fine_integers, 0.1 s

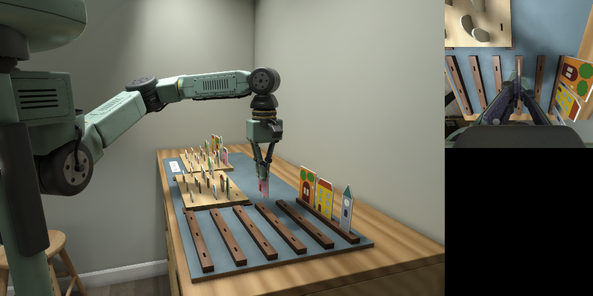R 624 -283 129, 0 -1 -100, 71 -71 1, 2. Base. Camera -54 -545 369, 84 49 -23, 50 -87 -1
62355,-28348,12921,28960,11992,-22,182,0,0,0

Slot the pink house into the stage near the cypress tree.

64652,-23070,13221,29010,12018,-12,1,-3,-6,1
